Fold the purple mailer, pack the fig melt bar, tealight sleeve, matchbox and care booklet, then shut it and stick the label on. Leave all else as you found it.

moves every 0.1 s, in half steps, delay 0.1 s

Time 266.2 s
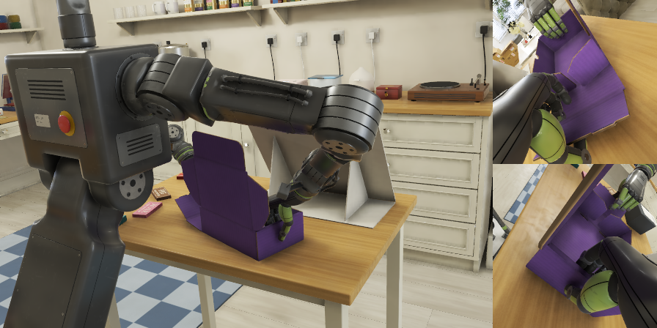C517 R509625504495600505428493569004t515539623i520558624m504557624r488556621l472556609e534539424 L460623569511599488432516571030t516484607i516422608m506456575r490460566l479461560e368560597

L532434459
L537444453
L541452445
Rt499522491i501488496r500499500 L543462442e556488505
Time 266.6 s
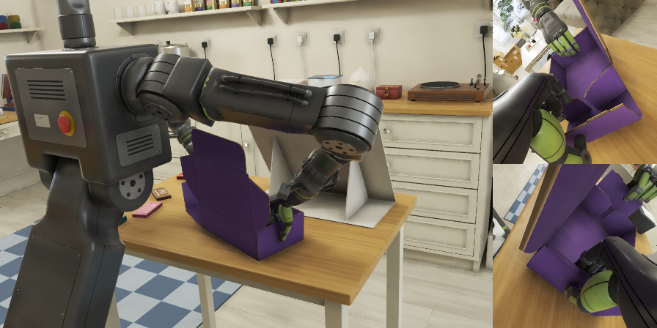C517 R509625504495600505428493569004t515538623i520558624m504557624r488555621l472556609e534539424 L467610561512599488432517571030t516485607i516422608m506456575r490460566l479461560e374556599

L545470441e561490502
L542482444t500499500e558496496
L533490455e546498495
Rt499520491i498488495r500497499 L502498494
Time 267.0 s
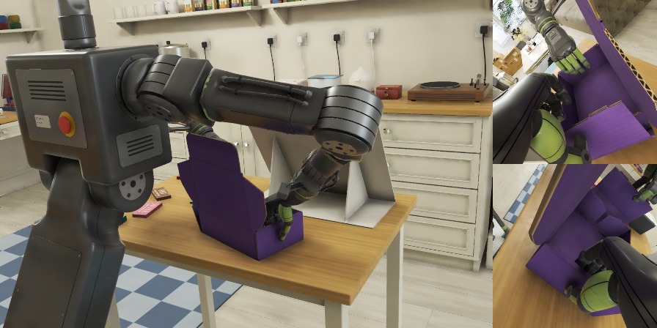C517 R509625505495600505428493569004t515539623i522559625m504558624r487556621l472556609e534539424 L477604548511599488432517571030t516484607i516422608m506456575r490460566l479461560e387554599

L470504532
Rt499519492 L450514557
L443518565
L445504566
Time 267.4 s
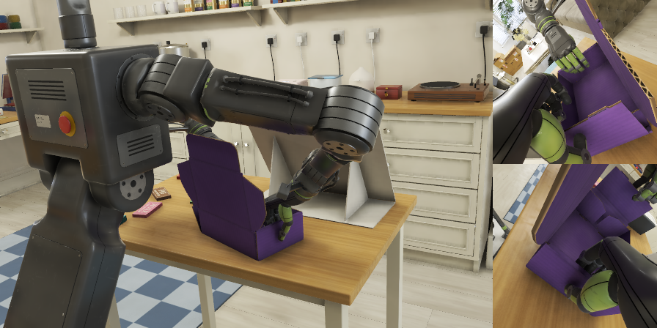C517 R509625505495600505428493569004t515539623i521559625m504558624r487556621l472556609e534539424 L473605552512599488432517571030t516484607i516422608m506456575r490460566l479461560e382554600

L449482564
L446468564
L445464566e443470502
L450466560
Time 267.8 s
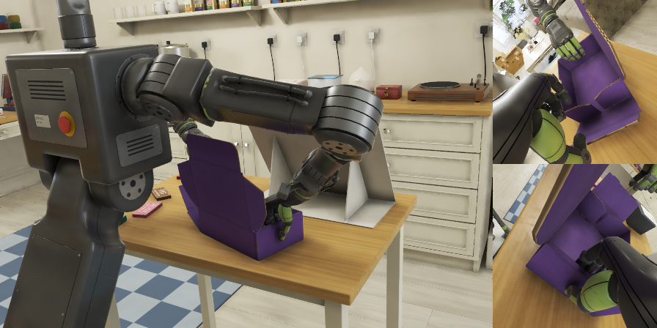C517 R509625505495600505428493569004t515539623i521559625m504558624r487556621l472556609e534539424 L462602567512598488432517571030t516484607i516422608m506456575r490460566l479461560e367552600

L458472551
L474486528
hold
L500498500
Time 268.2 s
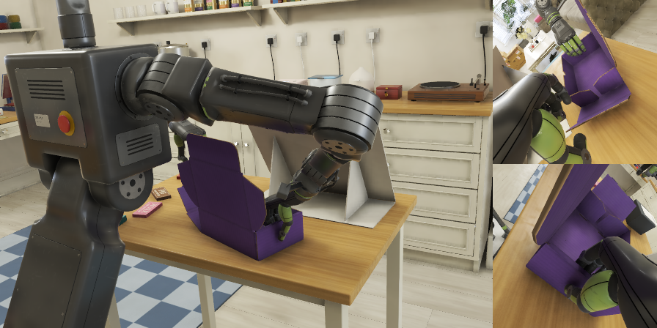C517 R509625505495600505428493569004t515539623i521559625m504558624r487556621l472556609e534539424 L453597577512598487432518571030t516484607i516422608m506456575r490460566l479461560e359547600

hold
L497500500t499503503i499498503
L490506502500496500500
L485514506498492499500t499504504i499496506
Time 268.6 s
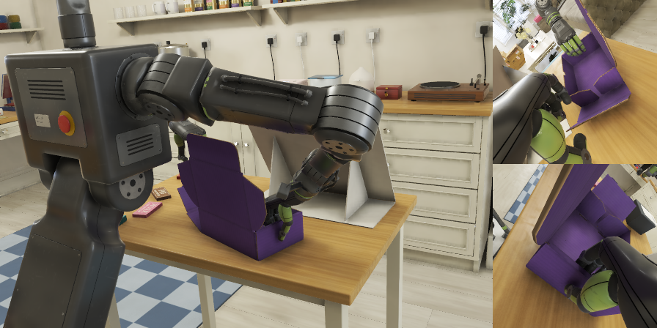C517 R509625505495600505428493569004t515539623i521559625m504558624r487556621l472556609e534539424 L453597577512599487432517571030t516484608i516421608m506456575r490460566l479461560e359547600

L484516507498492496500t500503503
L485516506498492496500t500504506i500495507
L485516506498490499500t500503505
L484516507498490499500t500503505i500497505
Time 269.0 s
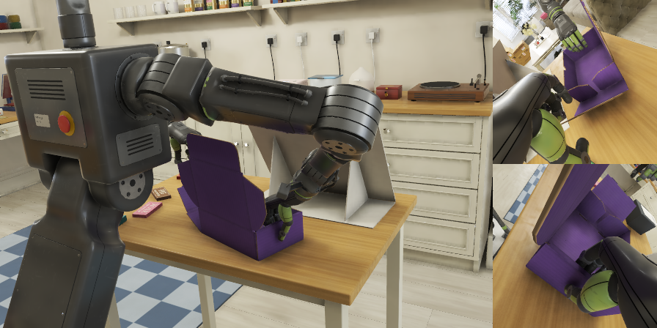C517 R509625505495600505428493569004t515539623i521559625m504558624r487556621l472556609e534539424 L450600579514598487428519567038t515489613i515416616m506456575r490460566l479461560e354549598

L484516507500490497500t500503505i500498504
L484516507500492497500t500503505i500498504
L484516507498492499500t500504506i500497505
L484516507498492499500t499504504i501496503
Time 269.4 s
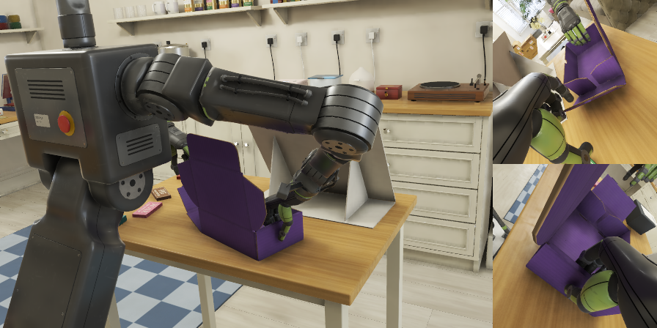C517 R509625505495600505428493569004t515539623i521559625m504558624r487556621l472556609e534539424 L447604580517598488424521561045t515494620i515412622m506456575r490460566l479461560e350549596

L484516507498490496500t500504502i500496502
L484516507498490496500t501504501i500496501
L485516506498492499500t501505500i500497500
L484516507498492499500t500505500i500497500
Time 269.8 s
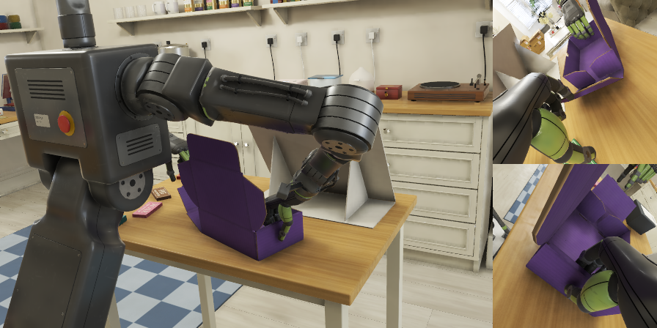C517 R509625505495600505428493569004t515539623i521559625m504558624r487556621l472556609e534539424 L444608582519597487420523555053t515499624i515406626m506456575r490460566l479461560e345550594

L484516507498490499500t500504500i500496500
L485516508500490497500t500505500i500495500
L485516506500492497500t500504500
L485516506500492497500t500505499i500496499
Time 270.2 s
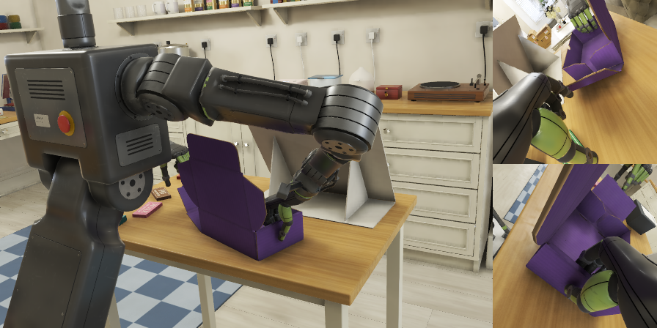C517 R509625505495600505428493569004t515539623i521559625m504558624r487556621l472556609e534539424 L441612584521597488417524550062t515505624i515400625m506456575r490460566l479461560e342550592

L484516507498492499500
L484516507498490499500t500504499i500496499
Rt500519492i499487495l501499499 L484516507497490497500
L485514506498492496500
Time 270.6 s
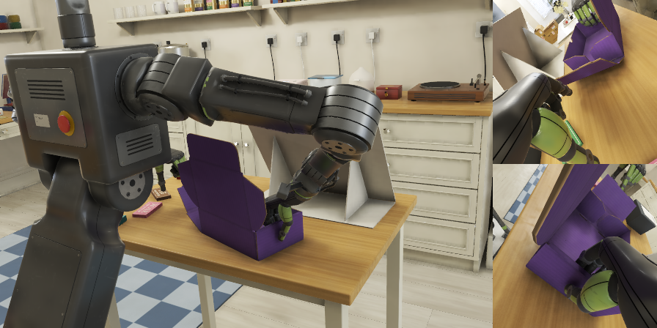C517 R509625505495600505428493569004t515539623i521559625m504558624r487556621l472556609e534539424 L438616586523597488414526544069t515510623i515397624m506456575r490460566l479461560e338551590

L490510502
hold
L500498500
hold
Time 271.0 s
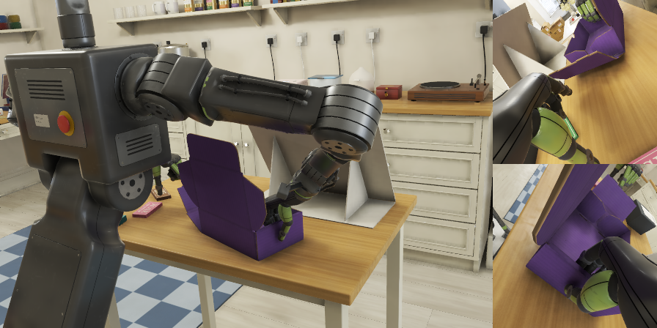C517 R509625505495600505428493569004t515539623i521559625m504558624r487556621l473556609e534539424 L436618586525596488413528540071t515512623i515396624m506456575r490460566l479461560e336551589

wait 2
Li501498499
Li502498500m500499511r500501505l500500501
Li504498500m499491532r499498525l501502514
Li505497500m498462546r497474549l499490538
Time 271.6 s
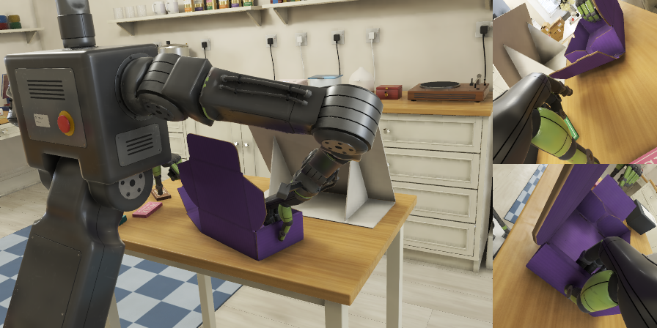C517 R509625505495600505428493569004t515539623i521559625m504558624r487556621l473556609e534539424 L436618586525596488413528540070t515512623i516397625m506457577r490460568l479461560e336551589

Li504499500m498441536r496441548l495458546
Lm499449516r498442527l491439528
Rt501519492r501496498l499499500 Lm500475501r501466506l494448503
Lm500491499r501484498l498473493
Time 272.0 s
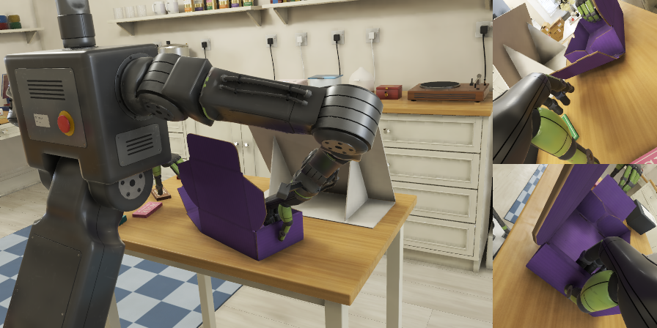C517 R509625505495600505428493569004t515539623i521559625m504558624r487556621l473556609e534539424 L436618586525596488413528540096t515512623i521394624m504403626r487410624l474423610e336551589

Lr500491498l500490495
L500500497t500498501i500502501m500501501r500496499l500497498
L504500493t500492502i500504501m500504501
L507502488t500498501i500501501m500502501r500504500l500503501e508496506
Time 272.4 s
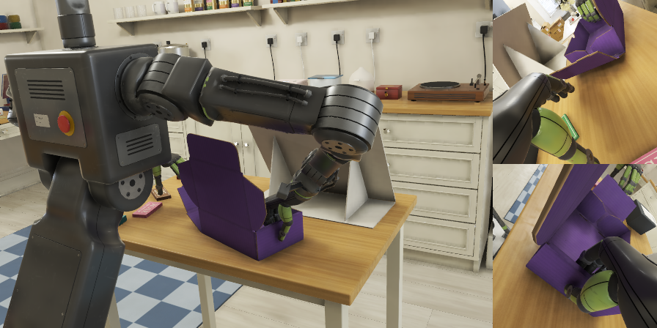C517 R509625505495600505428493569004t515539623i521559625m504558624r488556621l472556609e534539424 L436618586525596488413528540096t515512623i521394624m504395625r488394622l472397603e337551589

L509500489t500486503i500508502m500506500e509496508
Rr500497499 L509500489t500498500i500505500m500504499r500503500l500501501e507502504
L507502488t500493502i500504501m500501500r500503500l500502502
L509502489t500485502i500504501m500502501r500505500l501504502
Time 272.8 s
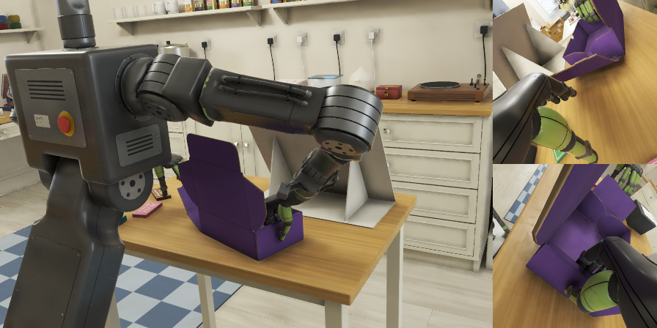C517 R509625505495600505428493569004t515539623i521559625m504558624r487556621l472556609e534539424 L438619584525596488413528540084t515502626i521405627m504401625r488399622l472399604e338551590

L507502488t500501499i500495498m500503500l501502501
L506502490i500500498r500504500l500504502
L506502490t500509497m500504499r500503500
L509502489t500501499i500504498m500505500r500505500l500504502
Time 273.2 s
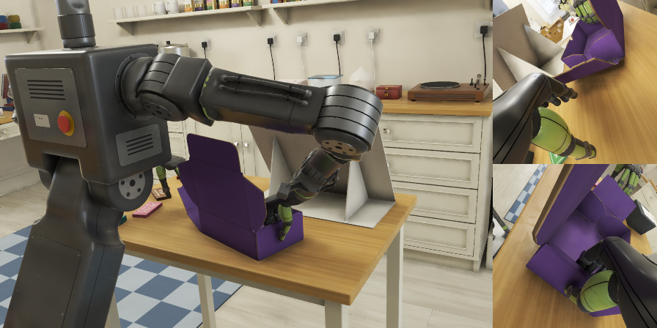C517 R509625505495600505428493569004t515539623i521559625m504558624r487556621l472556609e534539424 L440620582525596488413528540079t515499626i521405627m504404625r488404622l473403606e339552590

L509500489t500497500i500500499
L509500489t500496500i500503499m500505500r500505500l500504501
L507500488t500496500i500503500m500504500
L507502488t500496500i500505500m500505500r500505500l500504501
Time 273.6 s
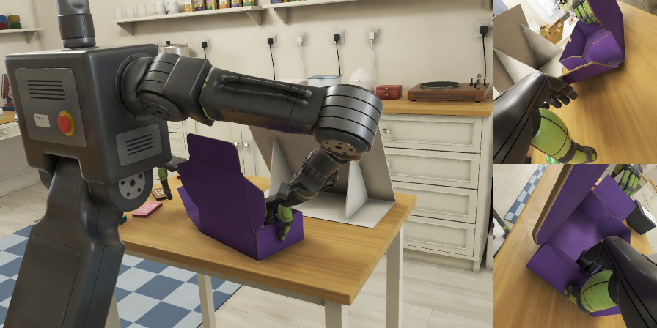C517 R509625505495600505428493569004t515539623i521559625m504558624r487556621l472556609e534539424 L442620580525596488413528540075t515499625i521409625m504409625r488409622l472408608e341553591

Rl501500500 L509500489t500496500i500504500
L512496486t500496500i500505500m500505500r500504500l500504501
L515490482498502499500t500497500r500503500
L521480476498504496500t500496500m500502500
